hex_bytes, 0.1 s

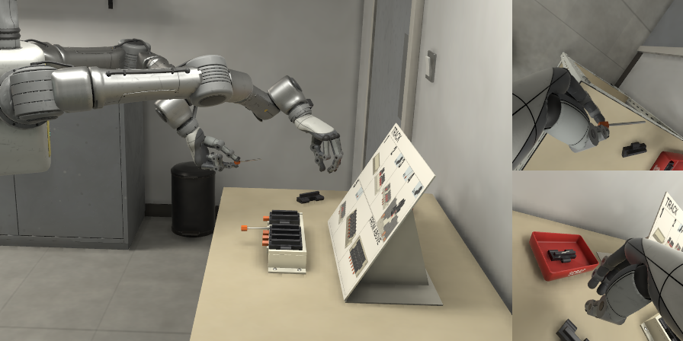R 206 546 1818, 13 99 -9, 72 -16 -68, 16, tips 16 34 134, 26 67 135, 7 66 135, -11 44 71. L -48 561 1890, 94 27 -23, 20 -94 -28, 0, tips 17 -39 134, 18 -60 135, 7 -48 68, -11 -46 60. Base. Camera 645, 1 30 96, 100 -2 0

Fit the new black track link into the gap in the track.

7A078282B85F7E18D7D8A800800800800800800800800800800800800800800800800800800FFF800800800800800800800800800800800800800800800
